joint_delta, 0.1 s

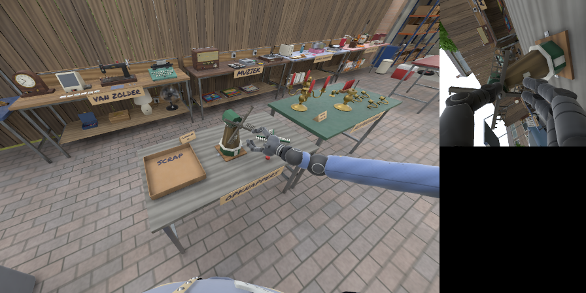R joints 73 64 -104 122 16 -22 -81, 810 -162 236, 79 57 -22, -43 26 -87, 38, tips 0 -31 177, 15 29 178, -15 29 179. Torso joints 651. Base. Camera 138 -3 773, 74 4 -68, 5 -100 -1

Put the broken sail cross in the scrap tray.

R452477512504616480459500i500500500m500500500 B500500500
